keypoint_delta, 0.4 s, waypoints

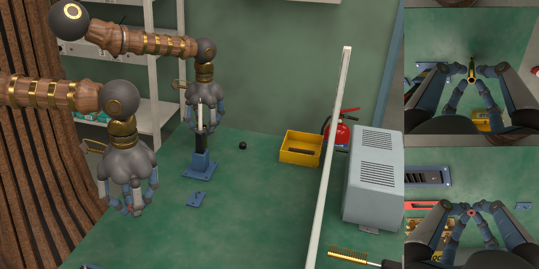R -170 641 761, 0 100 0, 91 0 42, 14, tips 0 -17 177, 17 0 178, 0 17 178, -17 0 178. L 4 707 1262, 0 100 0, -42 0 91, 34, tips 0 27 179, 27 0 179, 0 -26 179, -26 0 179. Camera 1550, 0 50 86, 100 1 0

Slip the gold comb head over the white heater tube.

R500500500513500506487500494t499518489i474501483m499477486r528497481 L500500500505500491496500510t500493500i493500500m500506500r507500500
